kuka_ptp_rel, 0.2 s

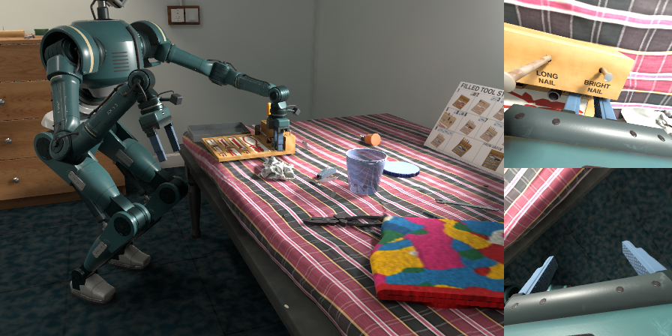R joints 22 31 -2 119 35 -115 4, 454 -316 178, 34 0 -94, 22 -97 8, 110. L joints 63 29 -67 52 66 -82 60, 587 274 36, 0 -1 -100, 64 -77 1, 20. Torso joints 201. Base. Camera 1107 -1369 575, -34 88 -34, 93 36 0

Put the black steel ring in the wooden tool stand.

L: GRIP(35.5)
